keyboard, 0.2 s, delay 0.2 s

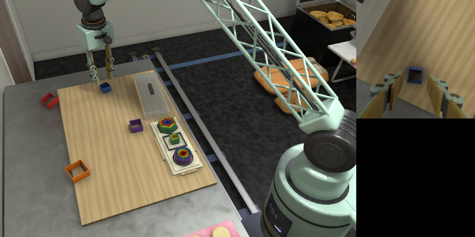R -311 836 1153, -1 100 0, -77 0 -64, 52. Base. Camera 925, 1 68 73, 100 -1 0

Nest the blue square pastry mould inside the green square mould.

> f18
